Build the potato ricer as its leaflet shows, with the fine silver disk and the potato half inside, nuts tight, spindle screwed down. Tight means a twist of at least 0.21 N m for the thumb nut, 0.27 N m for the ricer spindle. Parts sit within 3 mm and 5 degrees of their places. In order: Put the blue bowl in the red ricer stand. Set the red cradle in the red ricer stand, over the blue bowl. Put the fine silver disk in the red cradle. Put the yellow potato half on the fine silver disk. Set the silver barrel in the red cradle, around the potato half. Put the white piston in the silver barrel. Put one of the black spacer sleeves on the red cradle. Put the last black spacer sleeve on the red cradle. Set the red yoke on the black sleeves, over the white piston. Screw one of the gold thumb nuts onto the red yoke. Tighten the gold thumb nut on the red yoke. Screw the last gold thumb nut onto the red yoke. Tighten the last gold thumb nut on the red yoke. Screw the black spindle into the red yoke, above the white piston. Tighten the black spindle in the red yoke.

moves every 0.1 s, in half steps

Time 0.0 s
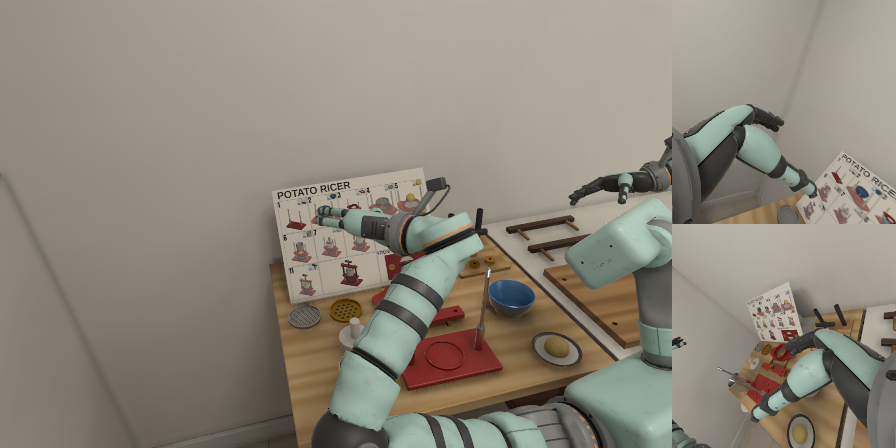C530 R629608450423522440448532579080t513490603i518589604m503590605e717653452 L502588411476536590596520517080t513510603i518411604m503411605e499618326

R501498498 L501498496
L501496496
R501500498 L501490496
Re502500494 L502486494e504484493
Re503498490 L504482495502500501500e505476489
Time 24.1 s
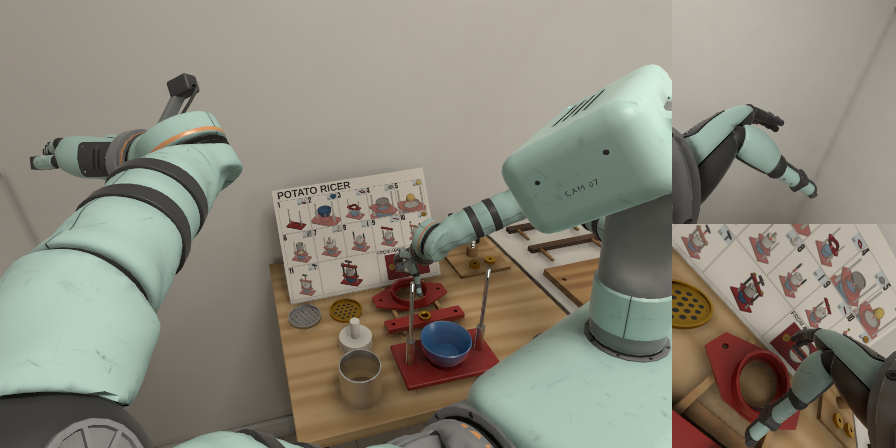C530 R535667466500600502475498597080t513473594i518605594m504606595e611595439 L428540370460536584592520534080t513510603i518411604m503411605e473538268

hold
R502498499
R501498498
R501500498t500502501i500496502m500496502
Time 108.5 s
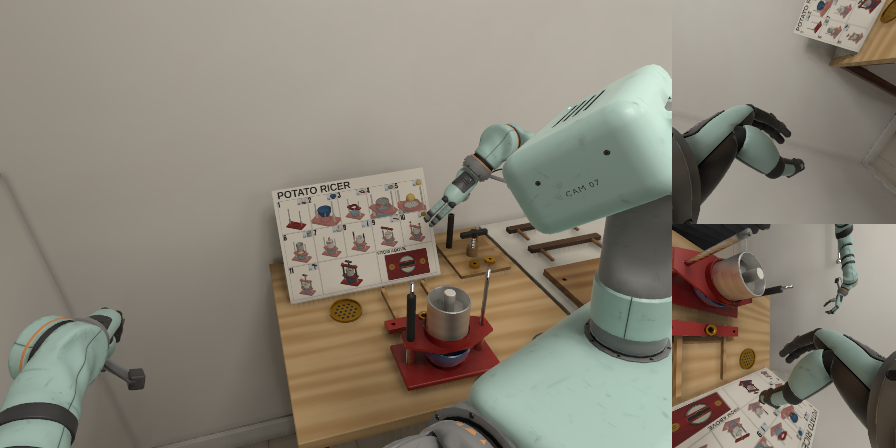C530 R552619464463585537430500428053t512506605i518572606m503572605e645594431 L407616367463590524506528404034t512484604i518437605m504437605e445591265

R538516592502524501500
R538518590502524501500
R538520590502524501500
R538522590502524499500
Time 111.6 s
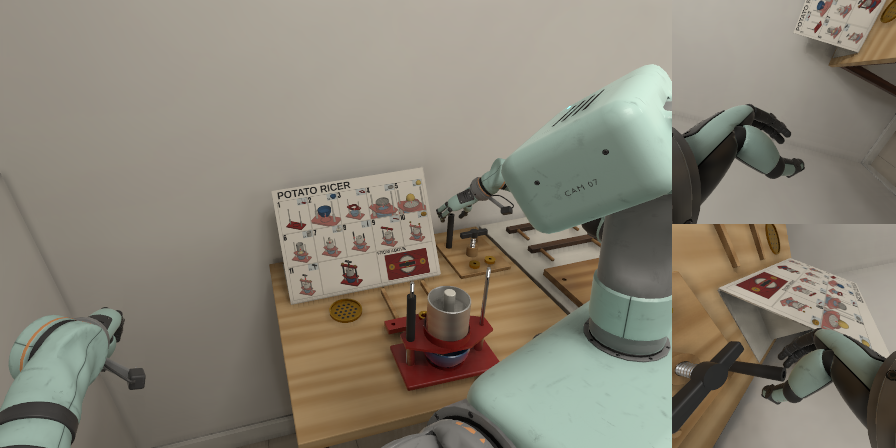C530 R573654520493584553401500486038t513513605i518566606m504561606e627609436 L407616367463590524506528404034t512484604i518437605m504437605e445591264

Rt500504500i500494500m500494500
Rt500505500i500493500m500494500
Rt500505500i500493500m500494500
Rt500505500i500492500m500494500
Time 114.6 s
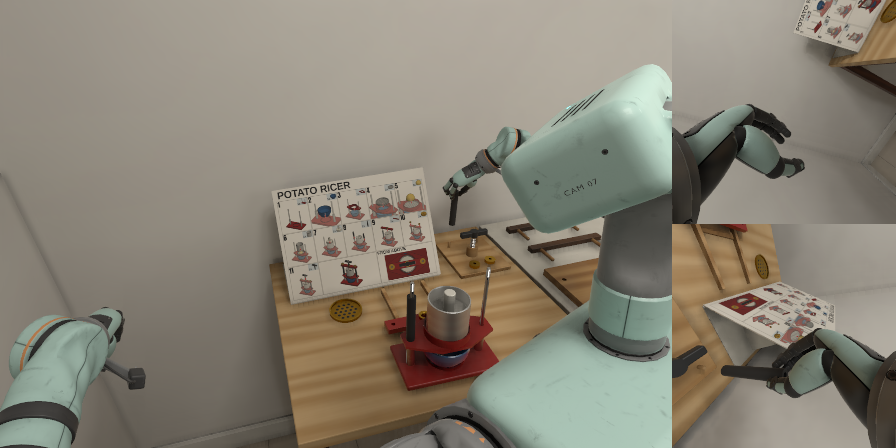C530 R573632515484584551405501470011t512524605i519548606m504547606e632598436 L407616367463590524506528404034t512484604i518437605m504437605e445590264

R498418427498468501500t502512497i499492497
R499428418498470501500t502513497m500495498e539480488
R498434412496472499500e537480486
R496440407496472499500t501512497e539474482
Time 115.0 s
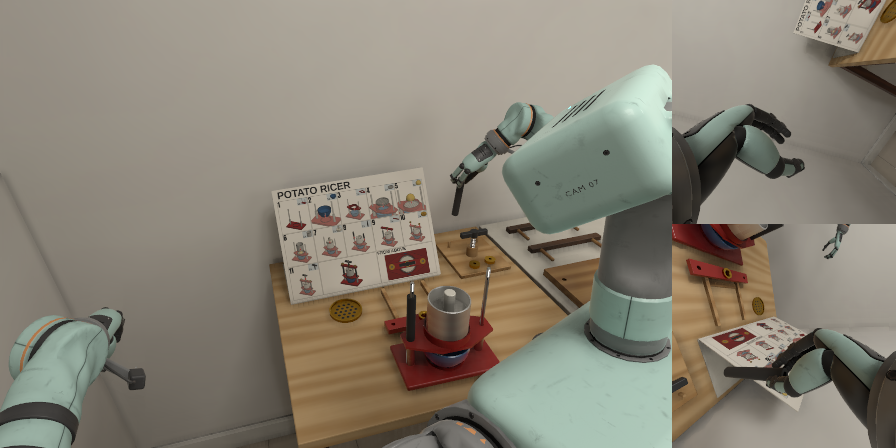C530 R572616497474585546414501449010t514524605i519548606m504547606e642592433 L407616367463590524506528404034t512484604i518437605m504437605e445591264

R496446405496474501500
R497450403496474501500
R495452401496474501500
R496458399496474499500
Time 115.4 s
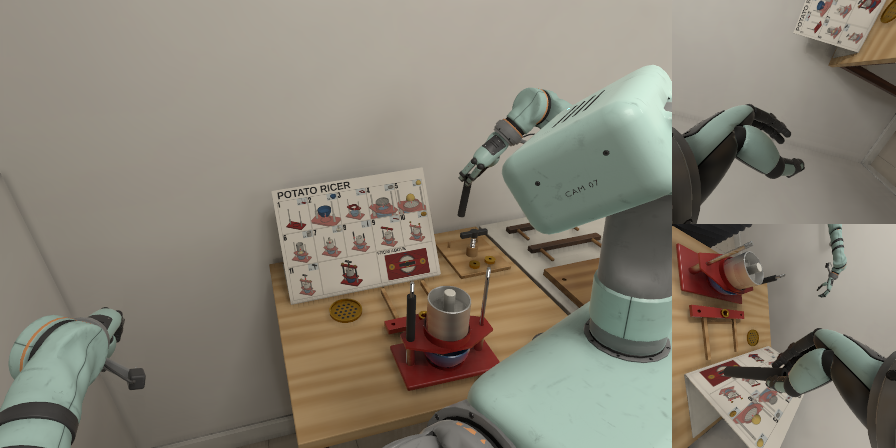C530 R571605476466586539425500434010t514524605i519548606m504547606e651586428 L407616367463590524506528404034t512484604i518437605m504437605e445591264

R496460399498472499500
R495464396498472501500
R495468394496472499500
R495472394496472499500
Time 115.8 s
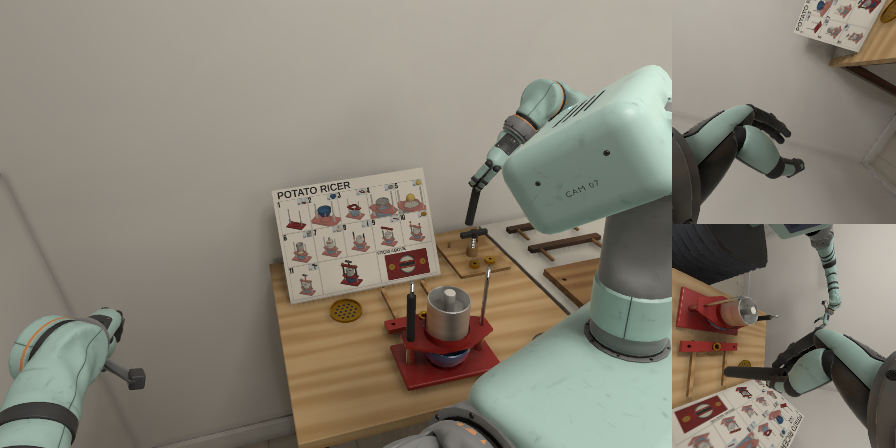C530 R569597453460586531440500420010t514525605i519548606m504547606e656581423 L407616367463590524506528404034t512484604i518437605m504437605e445591265

R495476394496470499500
R495482396496466499500
R496490399496464499500
R496500412496464499500
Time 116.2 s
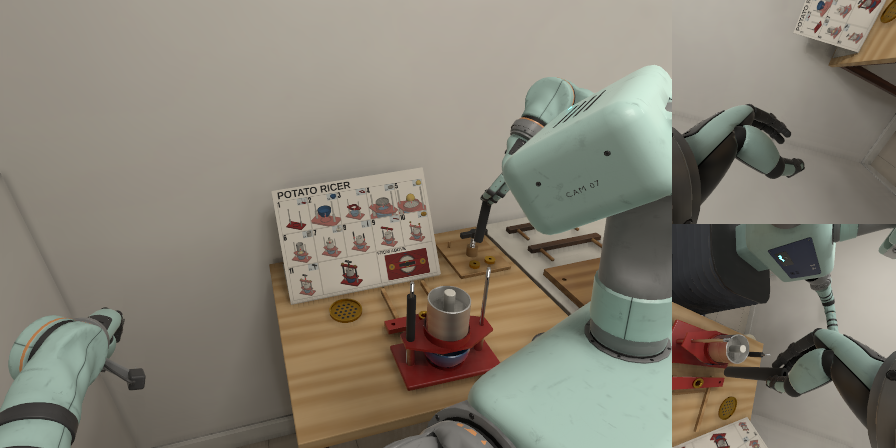C530 R568594430455587519461500408010t514525605i519548606m504547606e658579421 L407616367463590524506528404034t512484604i518437605m504437605e445591265

R498508429496464499500
R499516454498466499500
R499520475498470499500
R501512488498482499500t500510497
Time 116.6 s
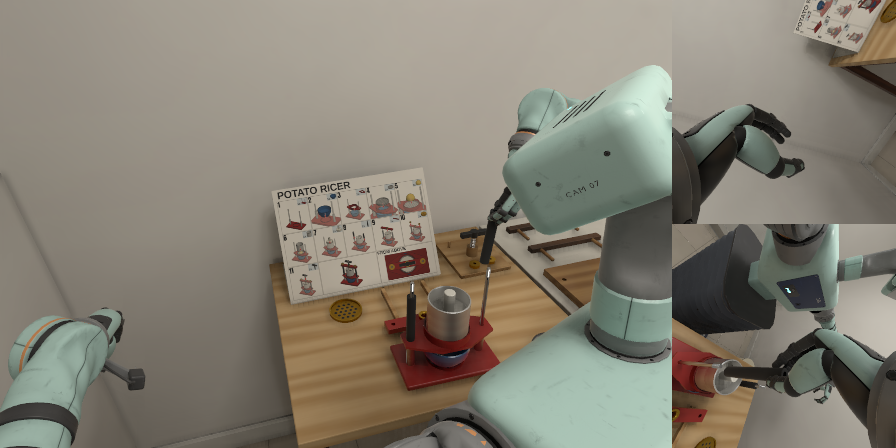C530 R567598419453588507485499401010t514525605i519548606m504547606e655582424 L407616367463590524506528404034t512484604i518437605m504437605e445591265

Rt500508498i499494498m500496498
hold
hold
hold
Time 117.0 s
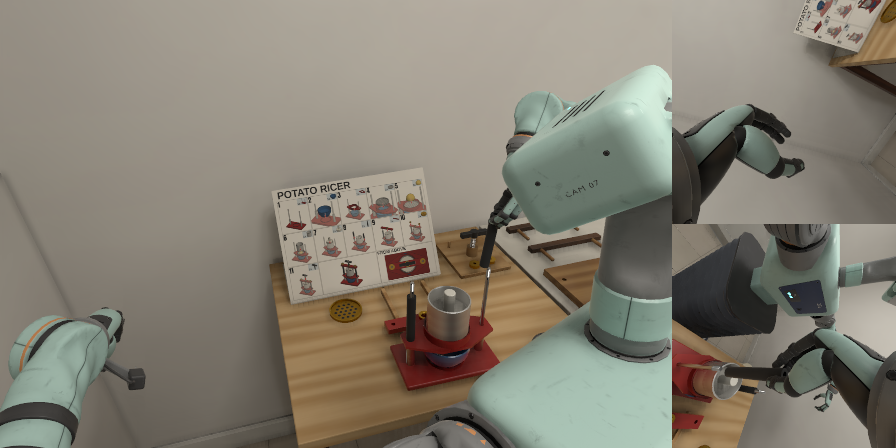C530 R567598419453588505488499401010t513524605i518548606m503547606e655582425 L407616367463590524506528404034t512484604i518437605m504437605e445591265

hold
R502498501
hold
hold
hold
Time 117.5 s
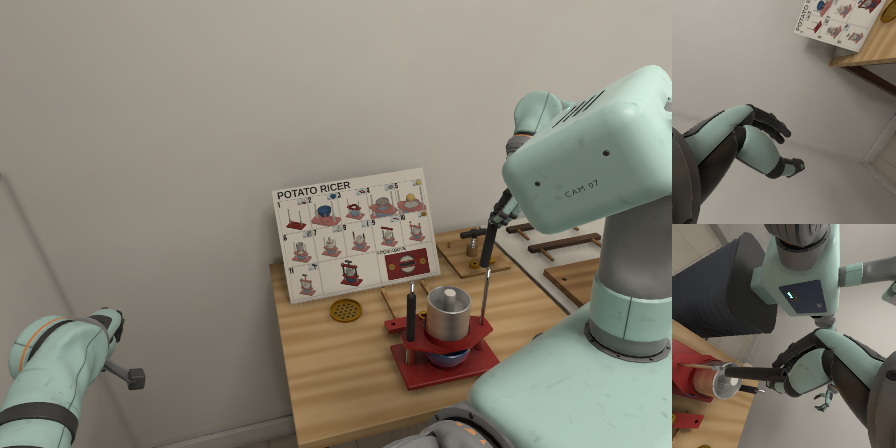C530 R567598419453588505487499401010t513524605i518548606m503547606e655582425 L407616367463590524506528404034t512484604i518437605m504437605e445591265

R502498499502500492500
R504500499502500486500
R502502499501500488500
R502504499502500492500
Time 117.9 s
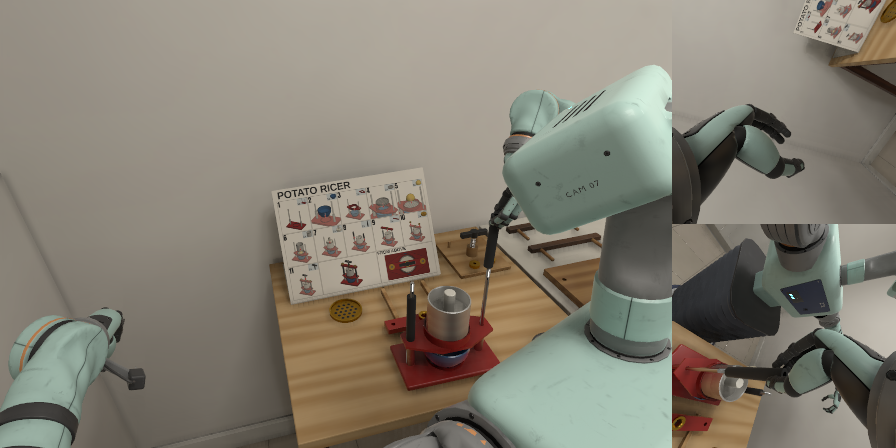C530 R568599419460591506487501401010t513524605i518548606m503547606e652582426 L407616367463590524506528404034t512484604i518437605m504437605e445591265

hold
hold
Rt499509497
hold
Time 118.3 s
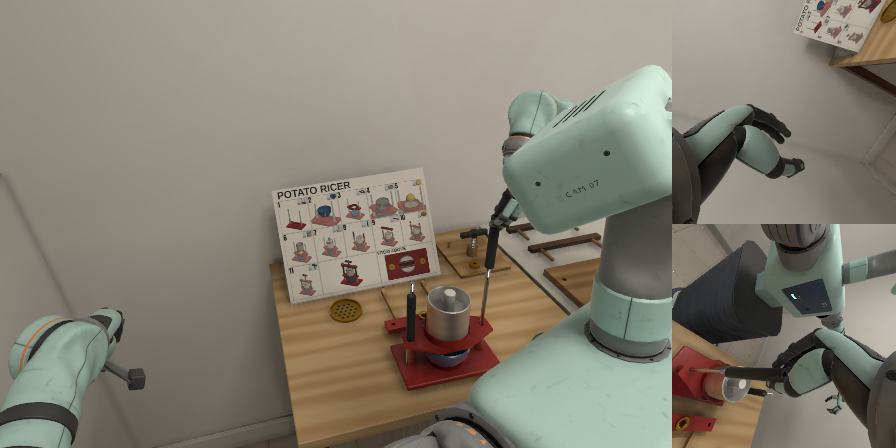C530 R568599419461592506487502401010t513524605i518548606m503547606e652582427 L407616367463590524506528404034t512484604i518437605m504437605e445591265

R501498498
R501502498
R501508498
R502510499499500498500
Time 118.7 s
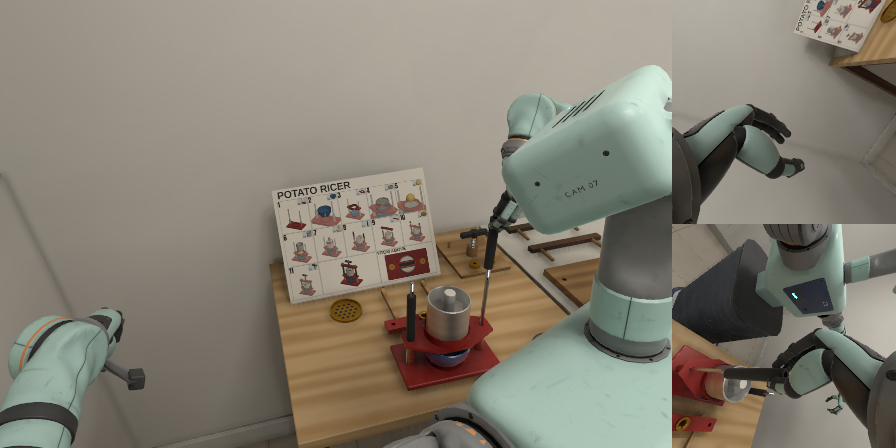C530 R568601419461592506487501401010t512524604i518547606m503547605e652582427 L407616367463590524506528404034t512484604i518437605m504437605e445591265

R502508499
R502508501500500500500t501510498i499494497
R502506501t502511498i499493497
Rt502512497m501495497
Rt503512497m501495498
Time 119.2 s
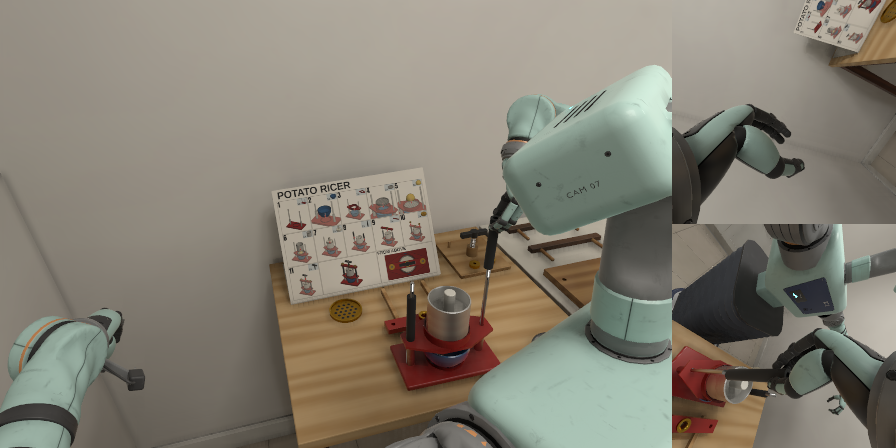C530 R568601419461592506487501401010t511524604i518546605m503547605e652583427 L407616367463590524506528404034t512484604i518437605m504437605e445591265

hold
R501496498m500496498
R501490498
R502492501
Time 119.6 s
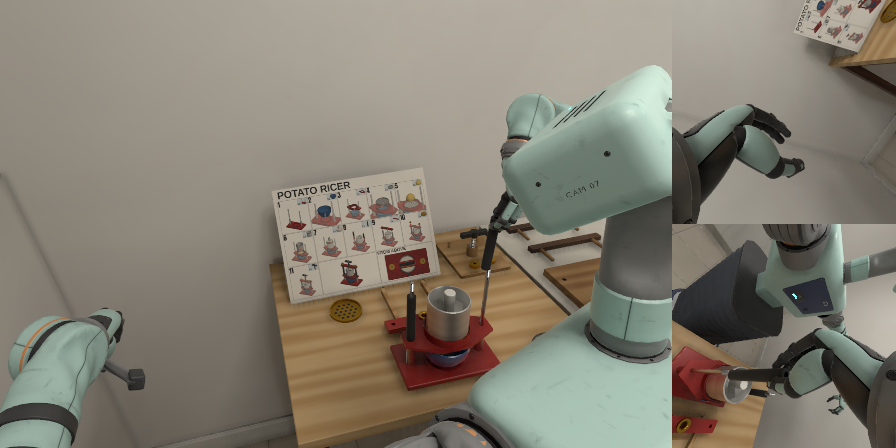C530 R568600419462592506487501401010t513524604i518547605m504547605e651582427 L407616367463590524506528404034t512484604i518437605m504437605e445591265

R502494499t501509498i499495499m500497499
hold
Ri499494498
hold
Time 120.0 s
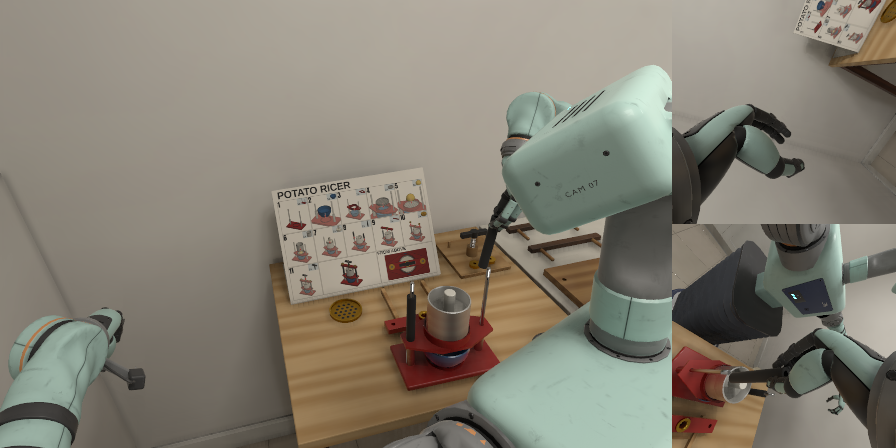C530 R568600419462592506487501401010t513524604i518547606m503547606e651582427 L407616367463590524506528404034t512484604i518437605m504437605e445591265

R501496498500500492500
R501496498501500484500
R501500498499500487500
R501506498500500494500
